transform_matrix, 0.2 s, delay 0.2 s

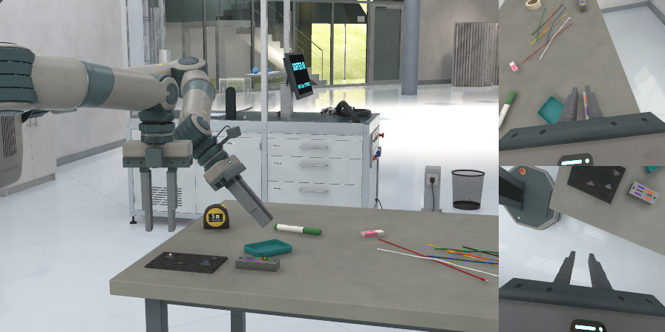R 569 -153 159, 0 0 -100, 99 14 0, 33. L 734 91 113, 66 -5 -75, -8 -100 0, 18. Camera 1003 -1375 507, -20 96 -18, 98 20 -1
right matrix: -0.143 0.990 0.002 0.569 0.990 0.143 -0.004 -0.153 -0.004 0.001 -1.000 0.159; gripper: 0.033
left matrix: 0.743 -0.082 0.665 0.734 -0.061 -0.997 -0.055 0.091 0.667 0.000 -0.745 0.113; gripper: 0.018

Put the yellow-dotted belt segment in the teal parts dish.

right matrix: 0.084 0.996 0.000 0.547 0.996 -0.084 -0.005 -0.144 -0.005 0.001 -1.000 0.141
left matrix: 0.706 -0.088 0.703 0.744 -0.060 -0.996 -0.064 0.069 0.706 0.003 -0.708 0.073
